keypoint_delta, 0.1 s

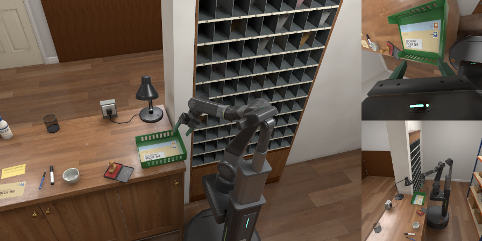R 3 1207 1264, -51 85 -13, 82 52 23, 80. Camera 1385, 0 66 75, 100 0 0

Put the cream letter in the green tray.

R499475501499502499508503501
